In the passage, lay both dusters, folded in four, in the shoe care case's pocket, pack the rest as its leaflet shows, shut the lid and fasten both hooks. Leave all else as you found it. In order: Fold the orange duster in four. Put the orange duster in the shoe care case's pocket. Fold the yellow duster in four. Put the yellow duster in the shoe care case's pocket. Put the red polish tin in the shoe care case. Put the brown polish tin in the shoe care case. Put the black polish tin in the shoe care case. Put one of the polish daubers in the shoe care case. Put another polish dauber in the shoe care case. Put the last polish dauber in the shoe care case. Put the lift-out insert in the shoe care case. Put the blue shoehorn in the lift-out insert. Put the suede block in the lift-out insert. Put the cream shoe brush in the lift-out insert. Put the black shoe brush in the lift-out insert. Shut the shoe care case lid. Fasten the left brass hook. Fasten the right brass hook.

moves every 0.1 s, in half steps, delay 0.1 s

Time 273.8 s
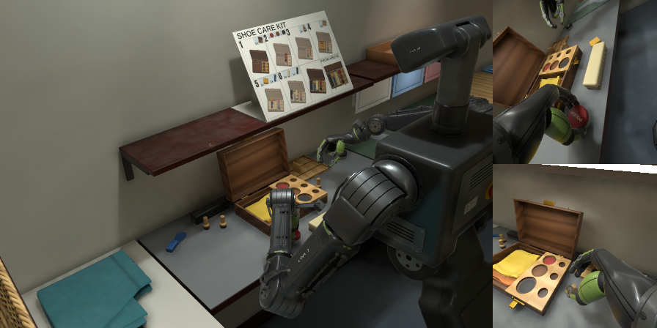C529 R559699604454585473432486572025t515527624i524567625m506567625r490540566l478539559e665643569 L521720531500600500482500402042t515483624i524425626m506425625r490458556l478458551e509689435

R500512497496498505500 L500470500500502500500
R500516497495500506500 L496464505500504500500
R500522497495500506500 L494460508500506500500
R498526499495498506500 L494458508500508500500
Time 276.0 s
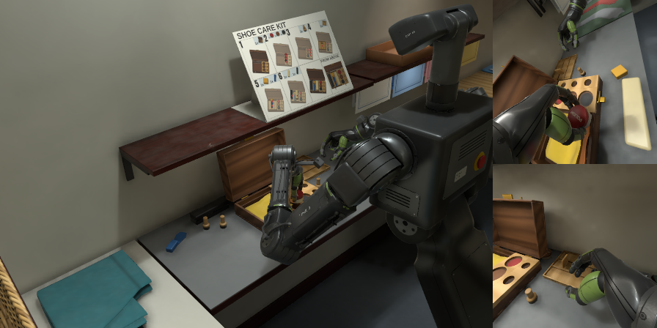C529 R567709637448578465431486571025t515527624i524567625m506567625r490540566l478539559e671653599 L528705568500600500474500403042t515483624i524425626m506425625r490457556l478458551e511683475

B512483500
hold
hold
hold
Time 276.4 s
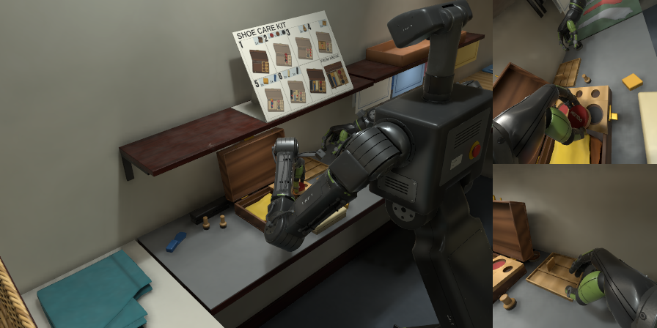C529 R569709646448578465431486571025t515527624i524567625m506567625r490540566l478539559e674652609 L530705577500600500474500403042t514483624i524425626m506425625r490457556l478458551e513683484

hold
hold
hold
hold
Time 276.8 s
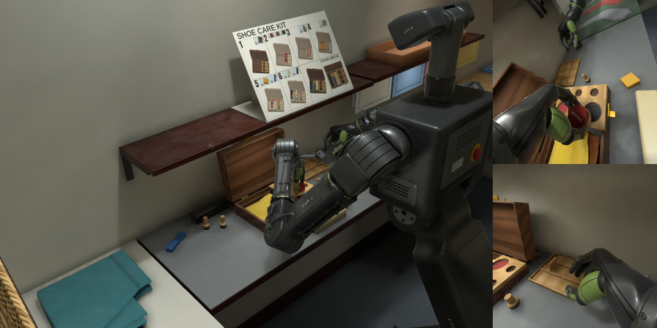C529 R569708645448578466431486571025t515527624i524567625m506567625r490540566l478539559e673653609 L530705576500600500474500403042t514483624i524425626m506425625r490457556l478458551e513683484

hold
hold
hold
L496502505500498500500
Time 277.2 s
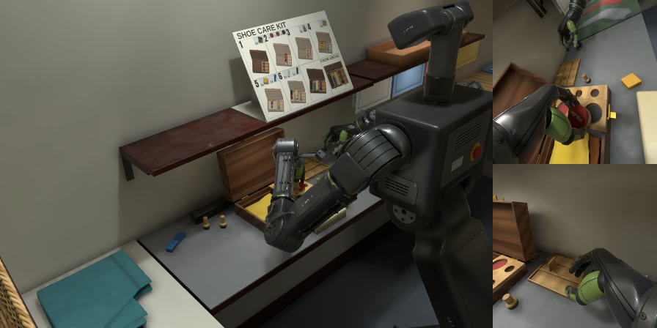C529 R569708645448578465431486571025t515527624i524567625m506567625r490540566l478539559e673653609 L530705576500600500474500403042t514483624i524425626m506425625r490457556l478458551e513683484

L492506514500496500500t502485498m500509498
L488510521500494500500
L484514526500492500500
L483514527500492500500
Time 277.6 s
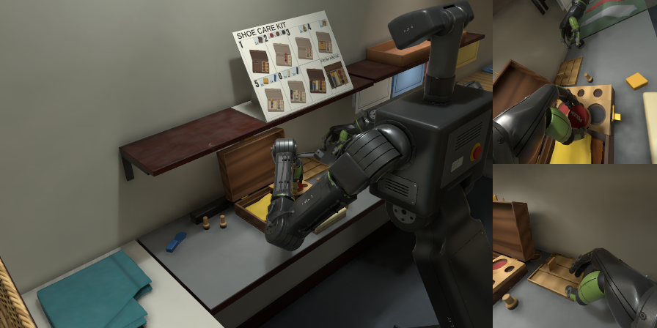C529 R569708645448578465431486571025t515527624i524567625m506567625r490540566l478539559e673653609 L528707580500600500477500403042t515483625i524426626m506425625r490457556l478458551e514683486

L482512529500492500500
L481508531502492501500
L481504531502492501500
L482502532500490500500
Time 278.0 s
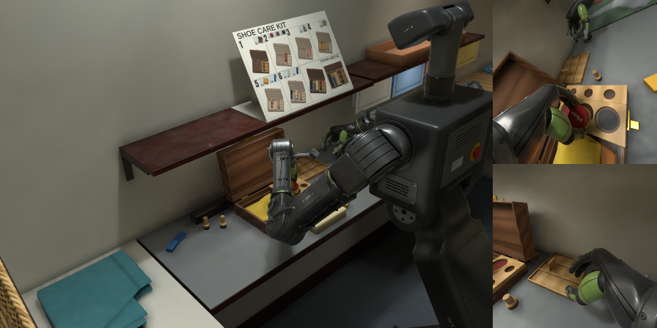C529 R569708645448578465431486571025t515527624i524567625m506567625r490540566l478539559e673653609 L524710587500600500483500401042t515483625i524426626m506425625r490457556l478458551e515683492

L482500532500490500500
L482500529502494501500
L484500526502496501500
L487500520500496500500
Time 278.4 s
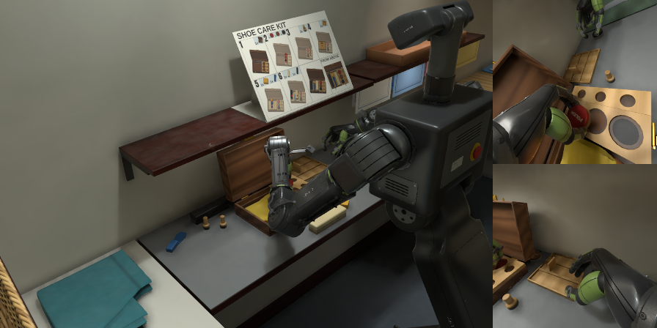C529 R569708645448578465431486571025t515527624i524567625m506567625r490540566l478539559e673653609 L520711594500600500489500401042t515483625i524426626m506425625r490457556l478458551e516681498

L490498515
L493498509
L496498505
L497498500
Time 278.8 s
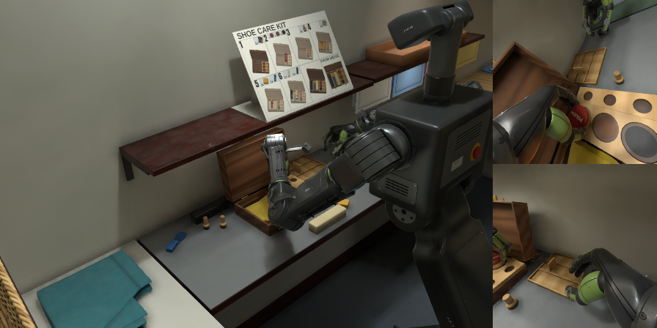C529 R569708645448578465431486571025t515527624i524567625m506567625r490540566l478539559e673653609 L518711598500600499491499400042t515483625i524426626m506426625r490457556l478458551e517679502

L498498499
hold
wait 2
L498500499
L498502499
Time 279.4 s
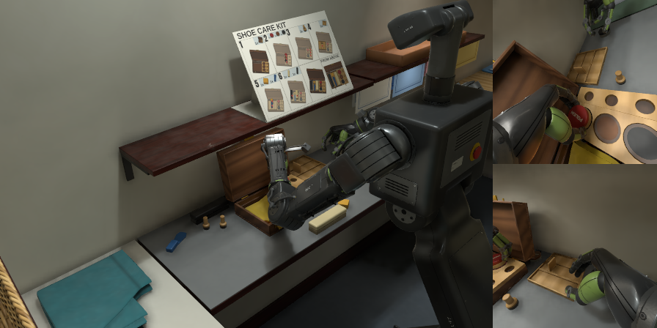C529 R569708645448578465431486571025t515527624i524567625m506567625r490540566l478539559e673653609 L517711599500600500491500400042t515483625i524426626m506426625r490457556l478458551e517679502

L501504498
L502506497
L500506497
L500506497
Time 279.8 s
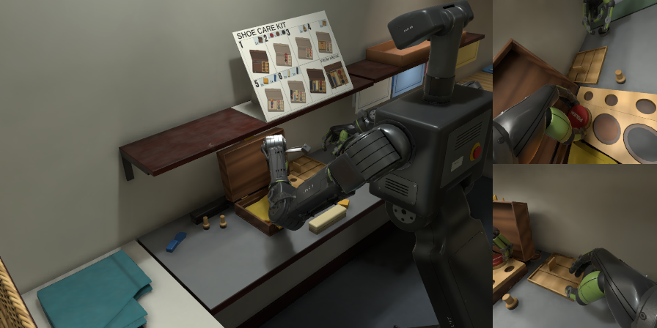C529 R569708645448578465431486571025t515527624i524567625m506567625r490540566l478539559e673653609 L518713599500600500491500400042t515483625i524426626m506426625r490457556l478458551e517679502

L500504497
hold
hold
R500498497 L500498497500502500500t501492499i499503500m500504499
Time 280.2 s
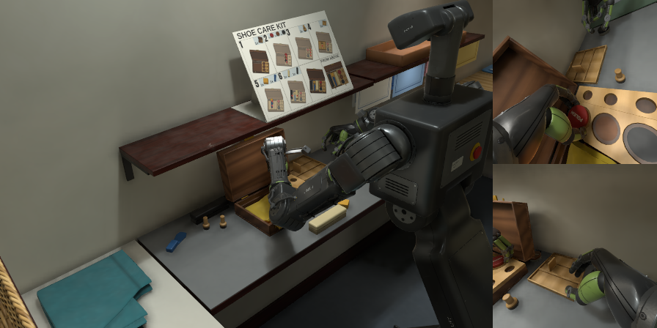C529 R569708645448578465431486571025t515527624i524567625m506567625r490540566l478539559e673653609 L517714599500600500491500400042t515483625i524426626m506426625r490457556l478458551e517680502

L500498497500504500500t499500500i500501500m500501500
L500498497500506500500t500502500i500498500m500498500
L501498496500508500500t500504500i500496500m500496500
L500496497502508501500t500504500i500495500m500495500
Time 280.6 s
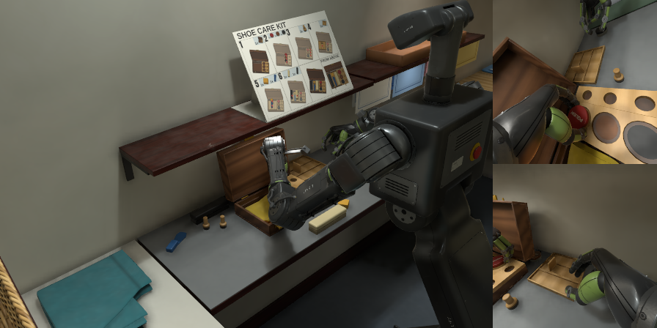C529 R569708645448578465431486571025t515527624i524567625m506567625r490540566l478539559e673653609 L517714599500600500488500401046t515485625i524424626m506424626r490457556l478458551e517679502

L500492497503506500500t500503500
L500486497t500501500i500498500r500502504l500502503
L500482497503502500500t500499500r500501503l500501503
L499478494508500499500r500502506l501502506
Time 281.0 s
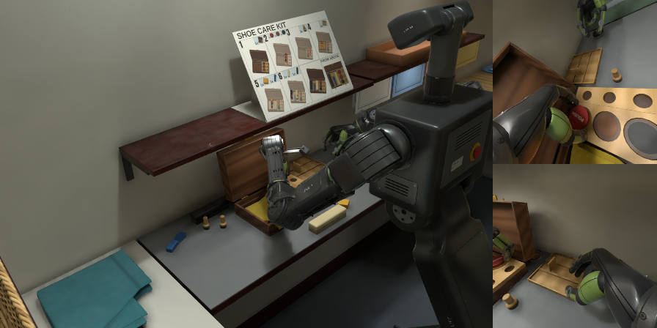C529 R569708645448578465431486571025t515527624i524567625m506567625r490540566l478539559e673653609 L517712599500600501484501401053t515488625i524420626m507420626r490458558l478459552e516679502

L499478492515498497500r500500504l501500504
L496478486518494497500r500501503l500500503
L493478479517492498500r500500502l500500502
L488480470517486498500r500500502
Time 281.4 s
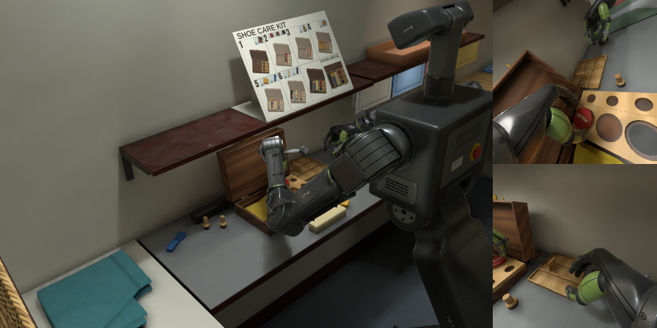C529 R569708645448578465431486571025t515527624i524567625m506567625r490540566l478539559e673653609 L517707598501599512487512402052t515487625i524420626m507420626r490459562l478460557e516681497

L483480461517480498500r500500502
L479482453516478500500r500500502l500500501
L477482448513478500500
L469488449508480499500r500500501l501501501
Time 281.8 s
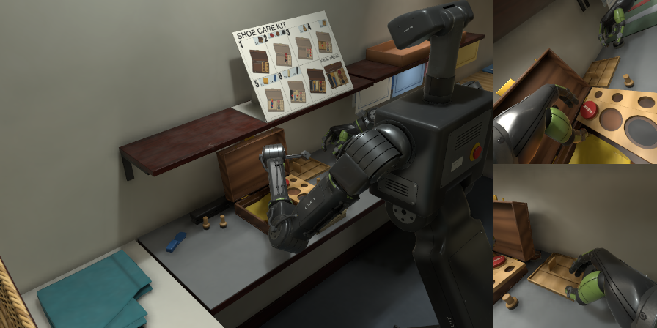C529 R569708645448578465431486571025t515527624i524567625m506567625r490540566l478539559e673653609 L513703589499597524501524403052t515487625i524420626m506420626r490459565l478460559e516685485

L459494449506482499500
L452500448503484500500
L446504449500484500500
L446504449500484500500
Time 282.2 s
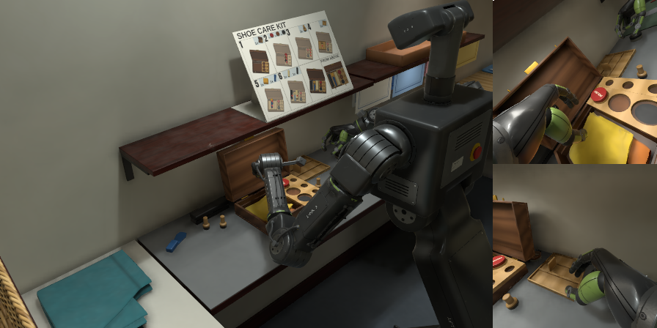C529 R569708645448578465431486571025t515527624i524567625m506567625r490540566l478539559e673653609 L504702579496596527514527405052t515487625i524420626m506420626r490459566l479461560e516687473

L447504448500484500500
L446504449500486500500
L446504449500486500500
L444504448500484500500
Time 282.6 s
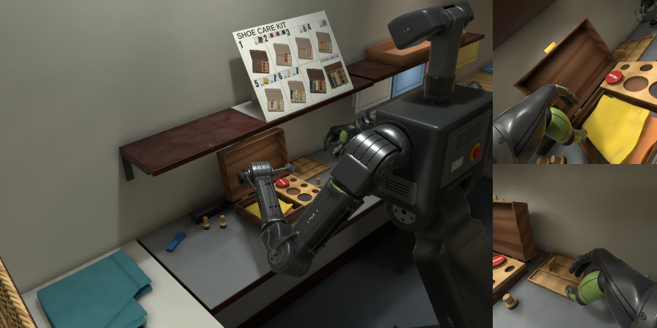C529 R569708645448578465431486571025t515527624i524567625m506567625r490540566l478539559e673653609 L491704568493596527525528407052t515487625i524420626m506420626r490459566l479461560e515686463

L444504448500484500500
L446504449500484500500
L450504450500484500500
L460502460500488500500
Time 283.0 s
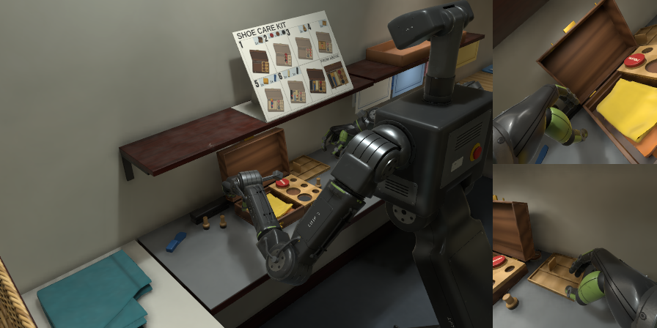C529 R569708645448578465431486571025t515527624i524567625m506567625r490540566l478539559e673653609 L479705557490596526536528411052t515487625i524420626m506420626r490459566l479461560e514683454

L471502472499492502500
L484500485
hold
L501498498
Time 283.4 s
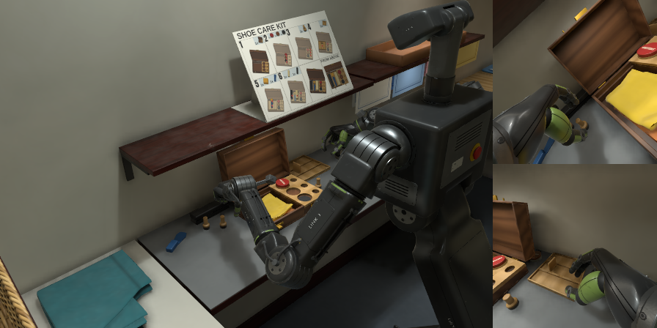C529 R569708645448578465431486571025t515527624i524567625m506567625r490540566l478539559e673653609 L474705552488596525540528413052t515487625i524420626m506420626r490459566l479461560e514682449

hold
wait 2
Rt500499501i500502501m500499500
Rt500491502i499511503m499493496
Rt500477502i497525502m499481478
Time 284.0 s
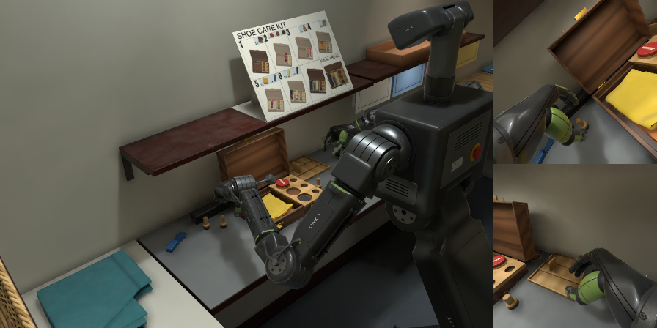C529 R569708645448578465431486571026t515526625i524568626m506566625r490540566l478539559e673653609 L474705552488596525540528413052t515487625i524420626m506420626r490459566l479461560e514682449

Rt500468499i495532498m499480463
Rt500471497i493526496m499488461
Rm500495476
Ri496505498m501499489
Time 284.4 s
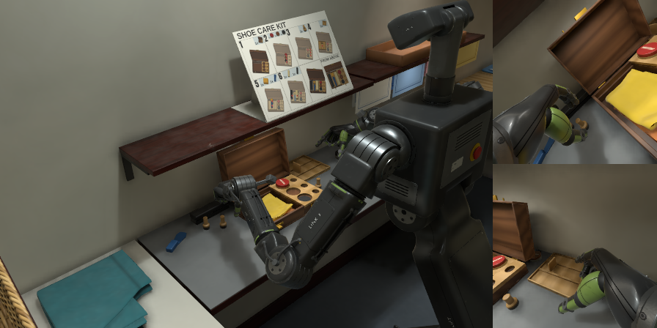C529 R569708645448578465431486571067t515492624i518604625m505544583r490540566l478539559e673653609 L474705552488596525540528413052t515487625i524420626m506420626r490459566l479461560e514682449

Rm501499494
Rm501500496
R497498498t500512501i500492501
R488496496501498498500t500516501i500488501
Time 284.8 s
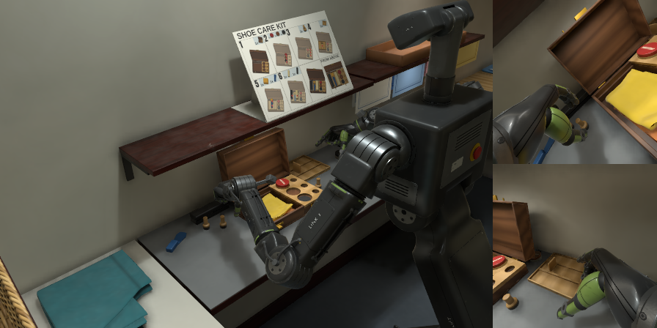C529 R569708645448578466431486571070t515489623i515604624m506543574r490540566l478539559e673653609 L474705552488596525540528413052t515487625i524420626m506420626r490459566l479461560e514682449

R475496493502496497500t500514501i500488501
R459496490504492498500t500512500i500493499
R449496490505490497500t500506500i500492499
R446496488504490495500t500506500i500492500
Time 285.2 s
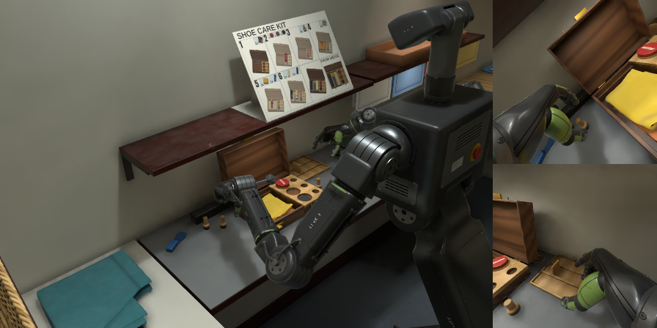C529 R562708644451580465428486568044t515507625i515589626m506543574r490540566l478539559e669654610 L474705552488596525540528413052t515487625i524420626m506420626r490459566l479461560e514682449

R446496488504492495500t500505500i500497500
R448498489507492495500t499500500i500499500
R452496490505492497500t500503500i500495500
R456500488504494498500t500499500i500499500
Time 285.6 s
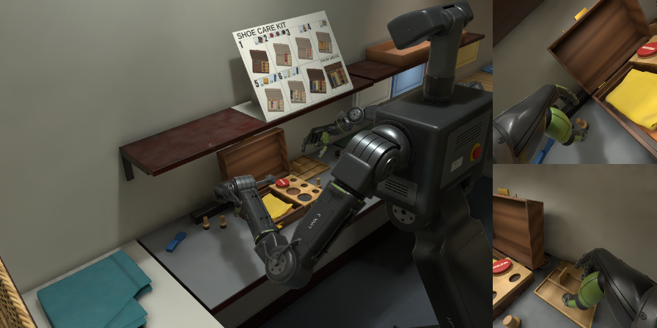C529 R550708642456583464423486562037t515511625i515584626m506543574r490540566l478539559e657655612 L474705552488596525540528413052t515487625i524420626m506420626r490459566l479461560e514682449

R460502489504496498500t501505500i500495500
R462504490504496498500t500499500i500501500
R463504488504496498500e458500502
R463504488e459498500
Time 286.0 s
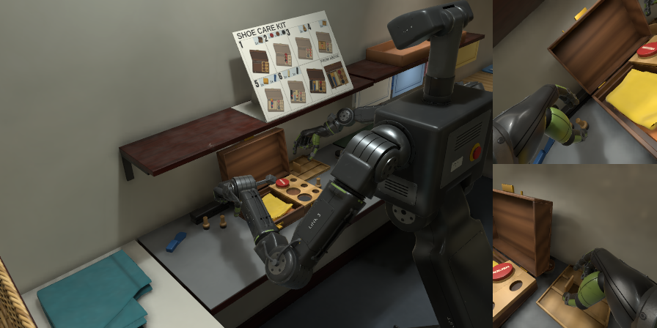C529 R541710640459584465420486559034t515513625i515580626m506543574r490540566l478539559e648656613 L474705552488596525540528413052t515487625i524420626m506420626r490459566l479461560e514682449

R465504490503498500500
R465506490504496498500i500501500
R465506490
R468504489501498498500
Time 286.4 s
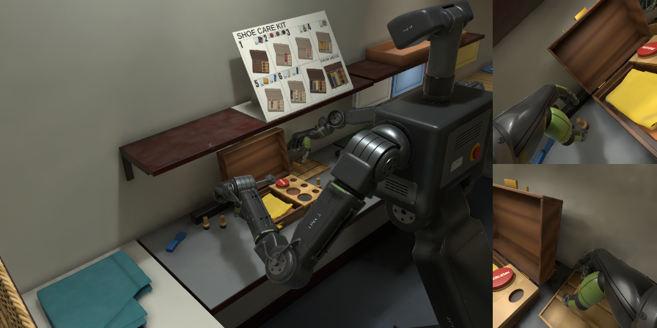C529 R532711638461585465419486557036t515512625i515582626m506543574r490540566l478539559e640656612 L474705552488596525540528413052t515487625i524420626m506420626r490459566l479461560e514681449

R475506490501498498500
R480510489
R486512492
R486510492
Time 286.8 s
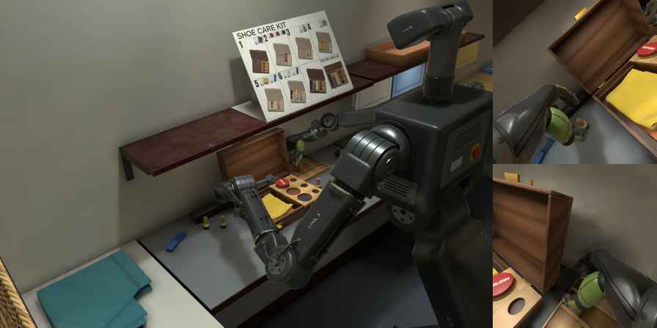C529 R527714636462586465418487556036t515512625i515582626m506543574r490540566l478539559e633657611 L474705552488596525540528413052t515487625i524420626m506420626r490459566l479461560e514681449

R486510492
R488510490
R489510491
R489506494
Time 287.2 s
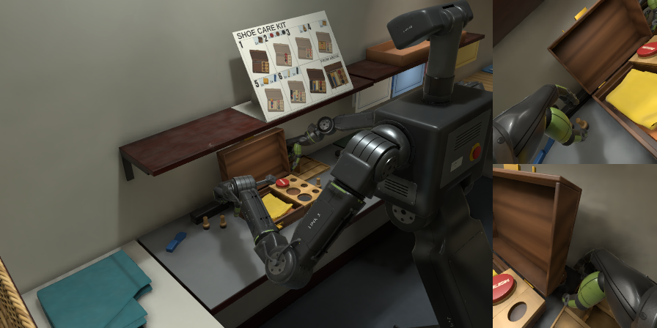C529 R523717634462586465418487556036t515512625i515582626m506543574r490540566l478539559e629659609 L474705552488596525540528413052t515487625i524420626m506420626r490459566l479461560e514681449

R495504496502500501500
hold
R501498498
hold
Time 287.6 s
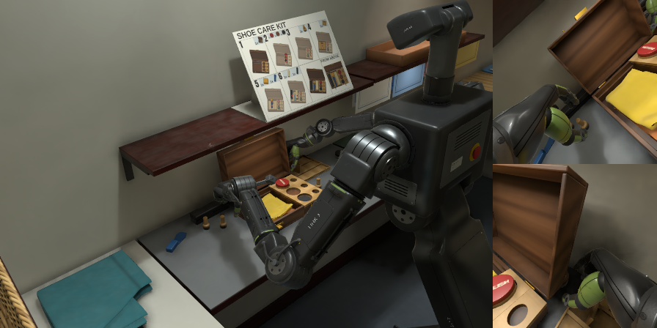C529 R522718634462586465418486556036t515512625i515582626m506543574r490540566l478539559e627660608 L474705552488596525540528413052t515487625i524420626m506420626r490459566l479461560e514681449

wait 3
R504496501
hold
R506496499
hold
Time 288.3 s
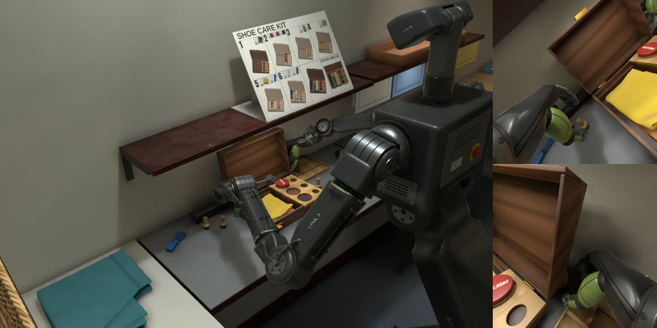C529 R522718634462586465418486556036t515512625i515582626m506543574r490540566l478539559e627660608 L474705552488596525540528413052t515487625i524420626m506420626r490459566l479461560e514681449

hold
R500500497t500502500i500498500
R498502496t500505500i500496500
R495504496497500500500t500501500i500500499
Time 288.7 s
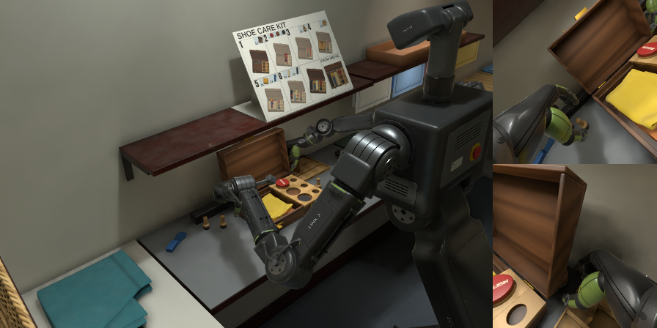C529 R522718634462586465418486556035t515512625i515581626m506543574r490540566l478539559e627660608 L474705552488596525540528413052t515487625i524420626m506420626r490459566l479461560e514681449

R495508496t500508499i500493499m500500499r500500499l501500499
R495508496t500499500i500501500m500500501r500500501l501500500
R495508496499500502500m500500501
R495508496r500500501
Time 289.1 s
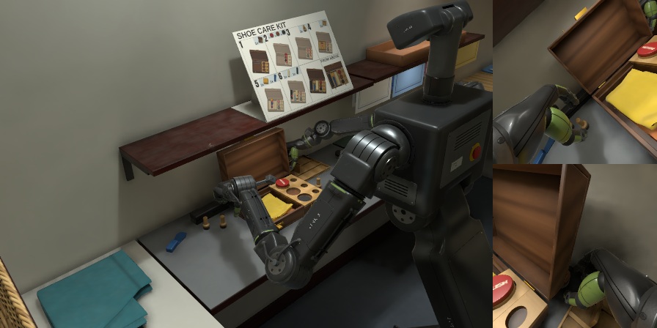C529 R521720633462585464418487556030t515516624i515578625m506543574r490540566l479539559e625661606 L474705552488596525540528413052t515487625i524420626m506420626r490459566l479461560e514681449

R495508496497500500500
R494506495
R495506496
R497504495
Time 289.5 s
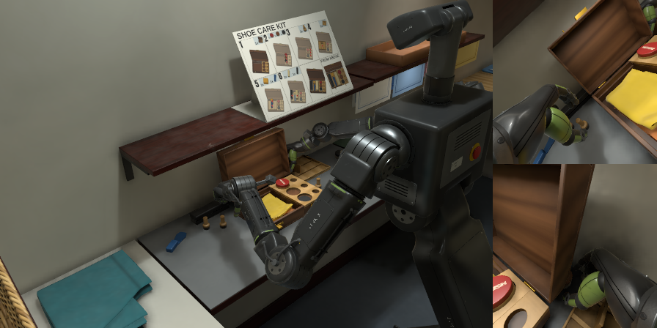C529 R519722633462584463418487556033t515514625i515580625m506543575r490540566l479539559e622663604 L474705552488596525540528413052t515487625i524420626m506420626r490459566l479461560e514681449

R497504495
R497502495
R497502495
R497502495
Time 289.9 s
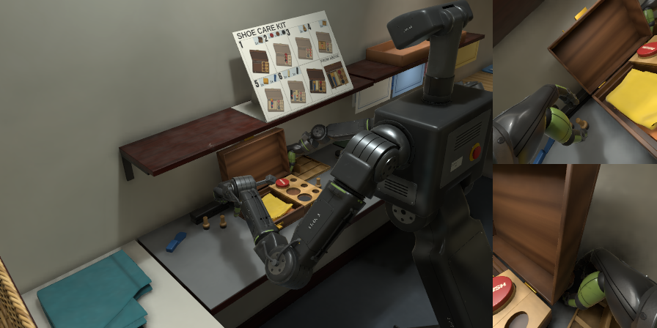C529 R518724632462584463418487556033t515514625i515580625m506543575r490540566l479539559e620663603 L474705552488596525540528413052t515487625i524420626m506420626r490459566l479461560e514681449

R497500495
R497500495
R498498496
R498498496
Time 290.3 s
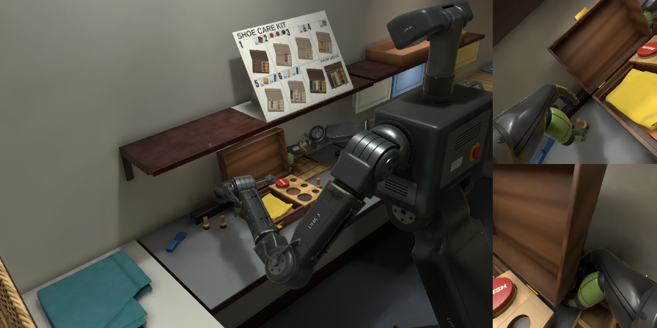C529 R516725631462584463418487556033t515514625i515580625m506543575r490540566l479539559e618664602 L474705552488596525540528413052t515487625i524420626m506420626r490459566l479461560e514681449

R497498495
hold
R501496496
hold
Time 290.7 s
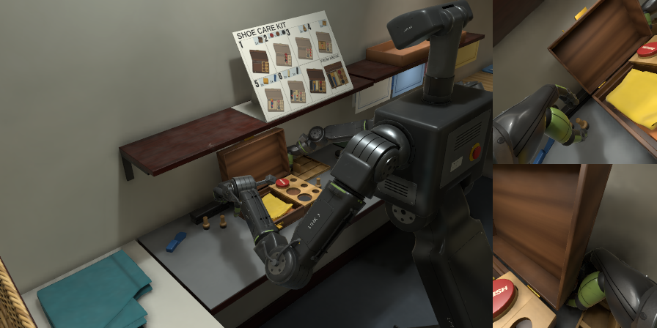C529 R515725630462584463418487556033t515514625i515580625m506543575r490540566l479539559e617664602 L474705552488596525540528413052t515487625i524420626m506420626r490459566l479461560e514681449

R501498498
R501498498
hold
Rt501506500i500495500
hold
